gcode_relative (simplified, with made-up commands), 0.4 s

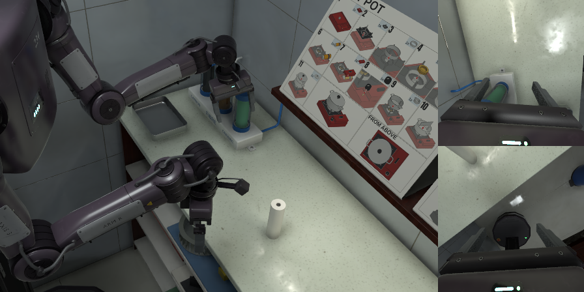R 443 -30 175, 0 0 -100, 0 -100 0, 110. L 539 398 173, 21 -3 -98, -93 -30 -20, 94. Base. Camera 437 -746 1082, 4 74 -67, 100 -1 5

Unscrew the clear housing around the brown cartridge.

T1 G91 G1 X0.3 Y0.3 Z-0.1
T2 G91 G1 X-8.5 Y85.7 Z34.6 A5.1 B3.9 C-28.5 S87.0
